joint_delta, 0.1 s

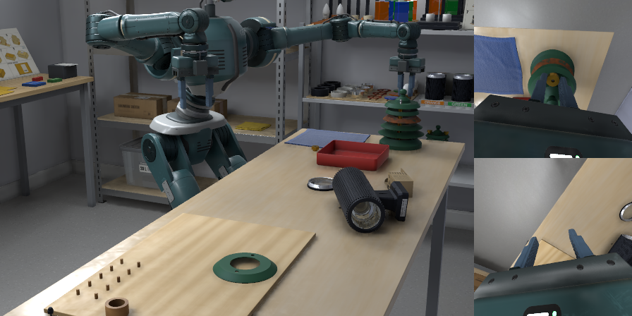R joints 134 67 -125 92 -74 95 -140, 442 -418 1004, 0 0 -100, 32 95 0, 60. L joints 106 61 -106 70 98 -90 -72, 514 469 931, 1 0 -100, 98 18 1, 24. Torso joints 316. Base. Camera 1707 -1483 1311, -70 67 -27, 69 72 -1

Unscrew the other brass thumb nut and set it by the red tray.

R500499500499501500500500 L490497512490503496788490 B500500500
